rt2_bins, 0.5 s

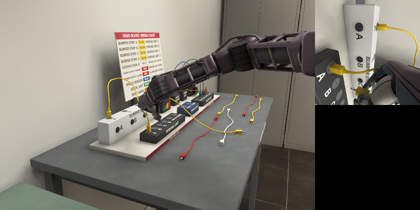R 400 -673 117, -41 -68 -61, 86 -51 -1, 3, tips 13 27 104, 13 48 105, 5 38 53, -8 35 47, -18 35 43. Base. Camera 447 273 396, -6 -96 -26, -100 7 -1

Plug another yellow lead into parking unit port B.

0 130 126 119 126 129 127 255 128 128 128 128 128 128 128 128 128 128 128 128 128 128 128 128 128 128
